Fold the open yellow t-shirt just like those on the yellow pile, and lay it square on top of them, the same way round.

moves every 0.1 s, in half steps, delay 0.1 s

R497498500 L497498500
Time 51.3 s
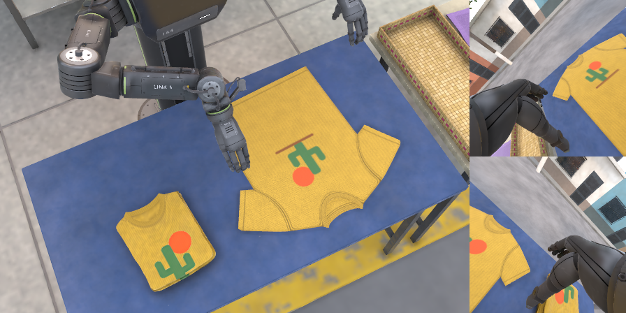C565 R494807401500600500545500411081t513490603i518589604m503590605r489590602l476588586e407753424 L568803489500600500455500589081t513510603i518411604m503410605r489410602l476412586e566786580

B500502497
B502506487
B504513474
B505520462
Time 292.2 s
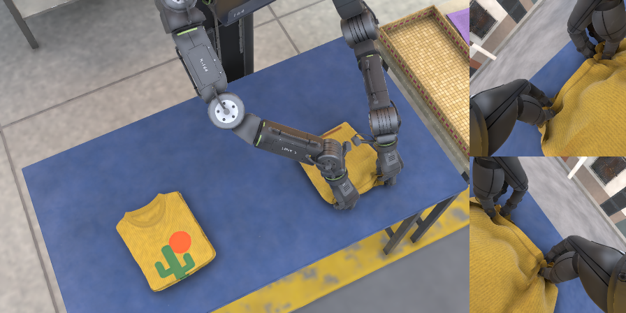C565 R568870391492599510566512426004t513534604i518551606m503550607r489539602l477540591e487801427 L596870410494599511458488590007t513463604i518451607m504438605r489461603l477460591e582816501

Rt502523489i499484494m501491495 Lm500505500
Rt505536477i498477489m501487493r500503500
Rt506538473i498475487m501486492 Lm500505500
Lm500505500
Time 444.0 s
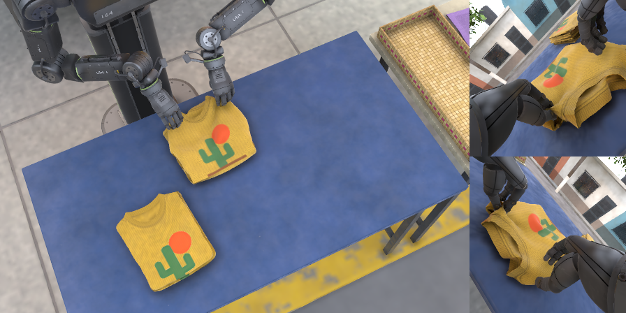C565 R443861457504600495567493426032t512517604i517561605m503562605r489562602l477564591e353834490 L479863471504599486470514594000t512467605i519458606m504458606r489462602l477460592e526798544

R490528513494500494500
R493530510494500494500
R494530506
R497526503
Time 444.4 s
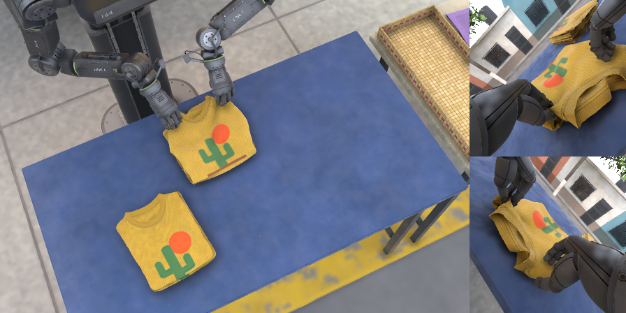C565 R442866459507599492567489426032t512517604i517561605m503562605r489562602l477564591e350833496 L479863471504599486470514594000t512467605i519457606m504458606r489462602l477460592e526798544

R499520501
R499514501
R499508501
hold
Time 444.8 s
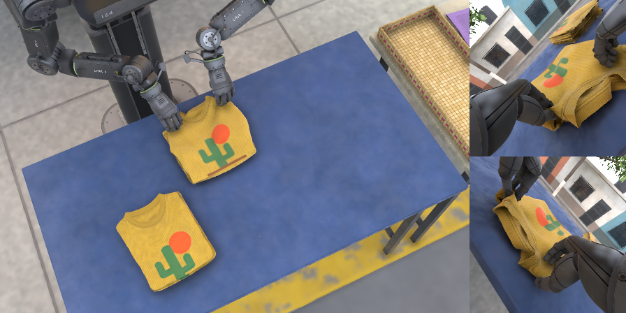C565 R442869459508599491567488427032t512517604i517561605m503562605r489563602l477564591e349833496 L479863471504599486470514594000t512467605i519457606m504458606r489462602l477460592e526798544

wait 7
Rm500501500r501499500 Li495527484
Rt500505500i500497500m500496500r500496500l500495500
R500502500r500495500l500494500
R501502499499500499500i500496500m500496500r500495500
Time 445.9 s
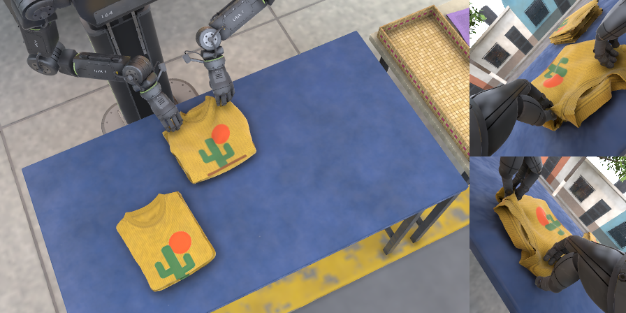C565 R442870459508599491567488427029t512519604i517560605m503560605r490561602l477561591e349833496 L479863471504599486470514594000t512467605i519457606m504458606r489462602l477460592e526798544

Rt500504500i500497500m500495500r500495500l500495500
R500500497i500497500r500495500l500495500
R500500497497500497500t500503500i500497500m500496500r500495500l500495500
Rt500503500i500497500m500495500r500495500l500495500
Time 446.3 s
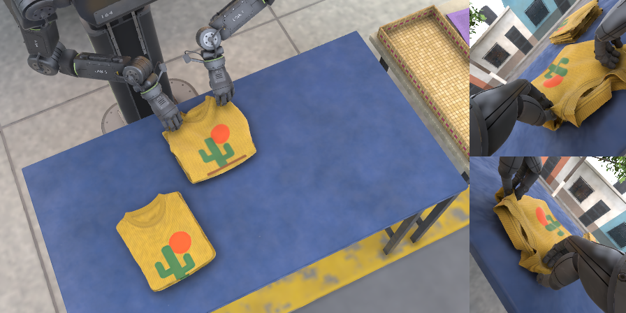C565 R443870458508599490567487427020t513523604i517556605m503556605r489556602l477555592e350833496 L479863471504599486470514594000t512467605i519457606m504458606r489462602l477460592e526798544

R499500499497500497500t500504500i500497500r500494500l500495500
R499500499497500497500t500504500i500497500m500495500r500494500l500495500
R500500497496500496500t500504500i500497500m500495500r500494499l500495500
Rt500504500i500496500m500495500r500493499l501495500
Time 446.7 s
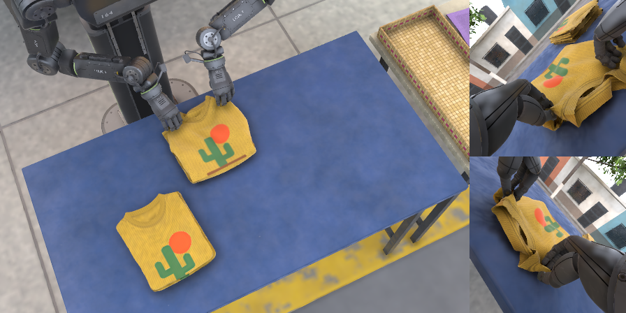C565 R443870458510599488567485427012t513527604i517552605m503551605r489551603l476549592e349833496 L479863471504599486470514594000t512467605i519457606m504458606r489462602l477460592e526798544

Rt500504500m500495500r500493499l501495500
Rt500505500i500496500m500494500l500495500
Rt500505500i500496501m500494500r500494499l500495500
Rt500506499i500496500m500493499r501494499
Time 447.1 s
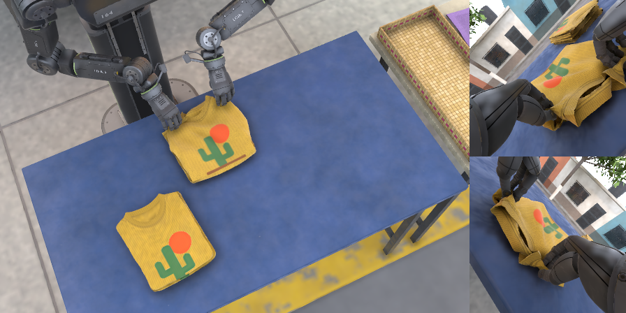C565 R444870458511599487567483427005t513530605i517548605m503547606r489546603l477543592e349833496 L479863471504599486470514594000t512467605i519457606m504458606r489462602l477460592e526798544

Rt499507500i500494500m500498499r501493499
Rt499508500i500493499
Rt499503499i500493499
Rt500511497m501496499
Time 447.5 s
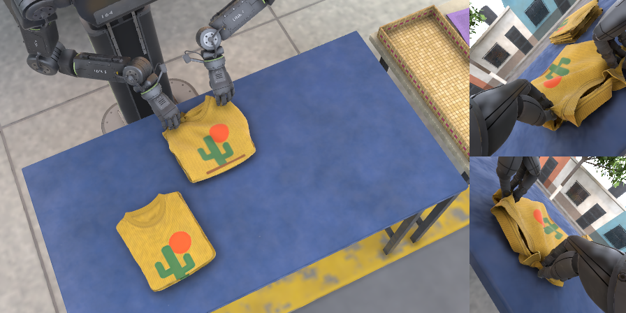C565 R444870458511599487567483427003t513531607i518546606m503546606r489542603l477540592e349833496 L479863471504599486470514594000t512467605i519457606m504458606r489462602l477460592e526798544

Rt502531488i498484493m501490496
Rt505546476i497477488m501486493
Rt507551468i496473485m501484492r502493496
R497500500i494473485m501484491 L497498500
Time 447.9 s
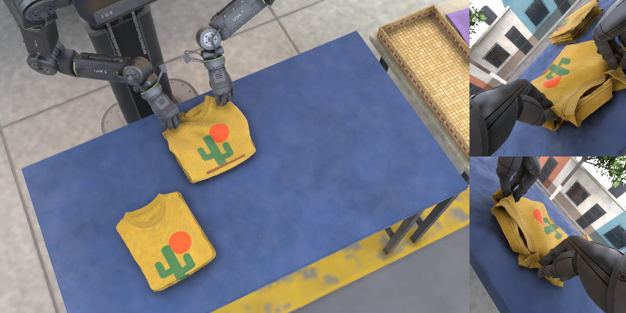C565 R444870458511599487567483427000t514532606i520545606m505545607r489542603l477540592e349833496 L479863471504599486470514594000t512467605i519457606m504458606r489462602l477460592e526798544

R499494499 L499494499
R500486497t507549468r500497499 L499488499
R500478494503500500500r500499499 L499484499
R500468492r500499499 L500478497
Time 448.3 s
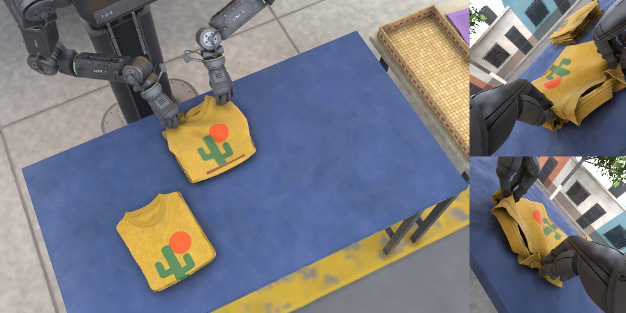C565 R444868457511599487567483427000t513533606i518546606m503546607r490537601l477540592e349833496 L479862471504599487470514594000t512467605i519457606m504458606r489462602l477460592e526798544

R501460490503500503500r500498499 L500474497
R503454486r500499499 L501470496
R504454484 L501470496e510484493
R504454484r500499500 L503470494
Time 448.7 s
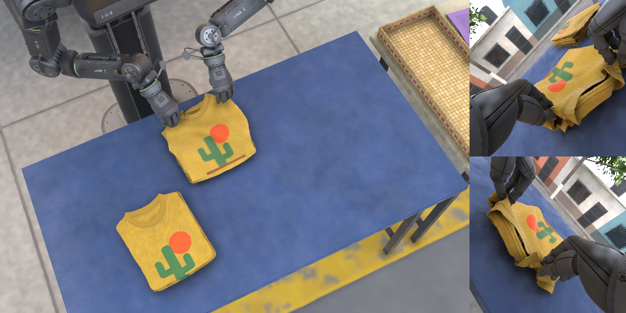C565 R444862455510599489567485427000t513533606i518546606m502546607r490536599l477540592e351833495 L479858470504599486470514594000t512467605i519457606m504458606r489462602l477460592e527797544

R504454484501500501500 L503470494
R504456484 L503472492
R503462486 L503476492
R503470489r500499500 L501480493
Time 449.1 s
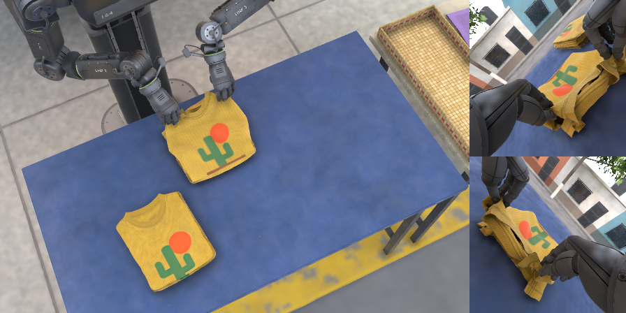C565 R445854453509599490567486427000t513533606i518546606m502546607r490536600l477540592e354834493 L480853469504599486470514594000t512467605i519457606m504458606r489462602l477460592e529794543

R503478492 L501484496
R500484494
Rr501498499
R499496499
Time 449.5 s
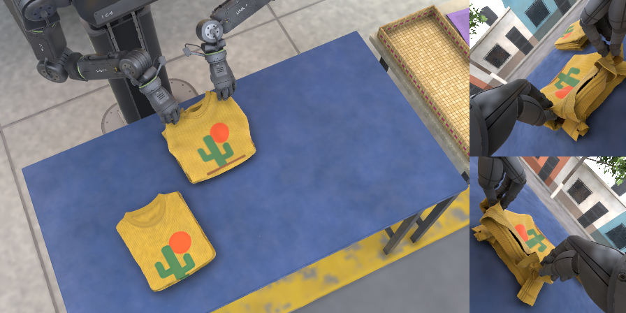C565 R446851451509599490567486427000t513533606i518546606m502546607r490535600l477540592e357835491 L481851468504599486470514594000t512467605i519457606m504458606r489462602l477460592e529793543

L497498500
hold
Rr500501500
Re497498486
Re489498457
Re484496426
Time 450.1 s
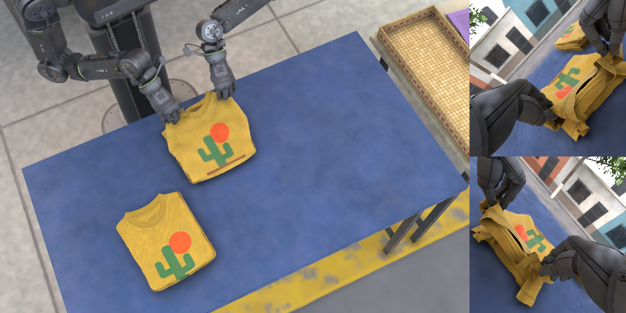C565 R446851451509599490567486427000t513533606i518546606m502546607r491534599l477540592e357835491 L481851468504599486470514594000t512467605i519457606m504458606r489462602l477460592e529793543

Re482492408
Re486490418
hold
hold
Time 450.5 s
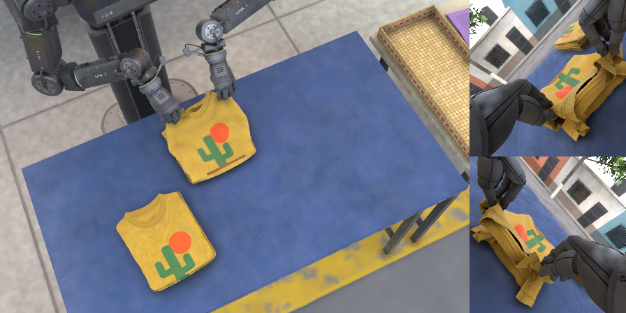C565 R446851451509599489567486427000t513533606i518546606m502546607r491535599l477540592e354834478 L481851468504599486470514594000t512467605i519457606m504458606r489462602l477460592e529793543

hold
hold
hold
hold
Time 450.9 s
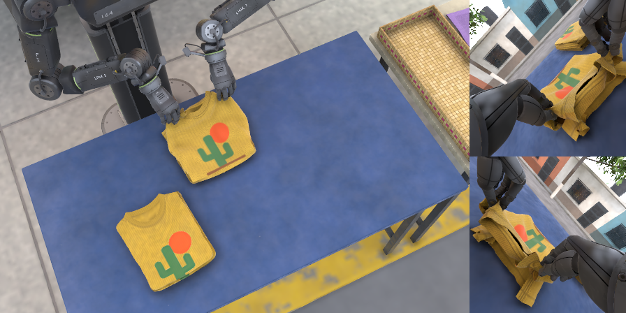C565 R446851451509599489567486427000t513533606i518546606m502546607r491535599l477540592e354833475 L481851468504599486470514594000t512467605i519457606m504458606r489462602l477460592e529793543

hold
R500492497 L500492497
R501482493497500497500e506502506 L503482494499500499500
R504470487496500496500e511504511 L506472489496500499500
R507460482493502493500e515504513 L509462483494500497500
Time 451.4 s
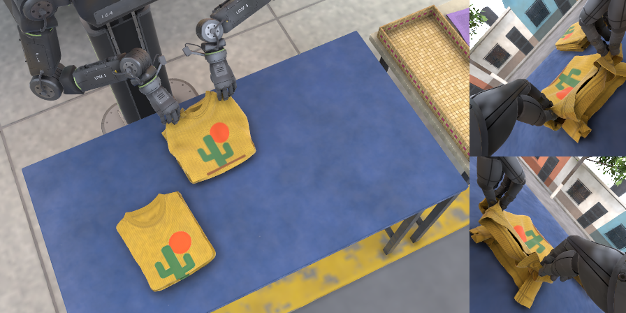C565 R446849450510599489567485427000t513533606i518546606m502546607r491535599l477540592e354833475 L481849467504599486470515594000t512467605i519457606m504458606r489462602l477460592e529793543

R511452475492500491500e521504510 L511454477492500497500
R514444469489500489500e530506516 L514446472492500497500
R517440463489500489500e535508519 L519442468492500497500
R517440461487500490500 L520442463490500496500
